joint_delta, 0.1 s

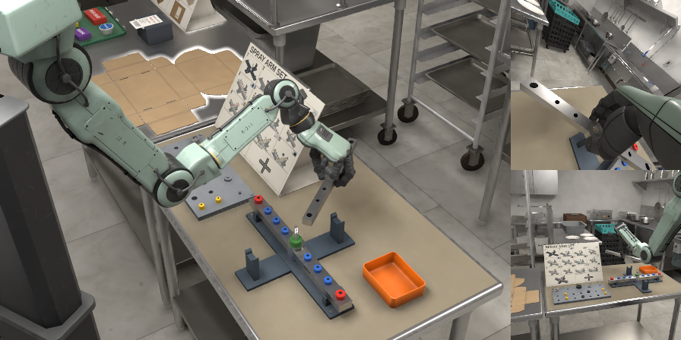R joints 23 22 90 -32 -91 56, 589 -323 181, 1 0 -100, 9 -100 1, 26, tips 19 32 148, 31 77 150, 8 77 150, -13 51 67. Torso joints 829. Base. Camera -636 -864 1265, 66 42 -62, 50 -86 -4

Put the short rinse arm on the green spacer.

R494483518466444575485t502525492i498487496m500487495r500500500 B500500500
